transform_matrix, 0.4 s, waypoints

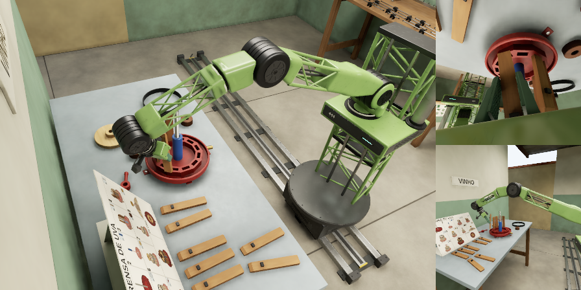R 1006 -147 947, -51 -17 -84, 56 -81 -17, 29. Base. Camera 1349 596 1819, -44 -57 -70, -83 56 7
matrix: 0.651 0.560 -0.512 1.006 0.559 -0.810 -0.175 -0.147 -0.513 -0.173 -0.841 0.947; gripper: 0.029
base: 0.000 0.000 0.000

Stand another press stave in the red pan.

matrix: 0.728 0.393 -0.562 1.006 0.312 -0.919 -0.240 -0.185 -0.611 -0.001 -0.792 0.935; gripper: 0.015
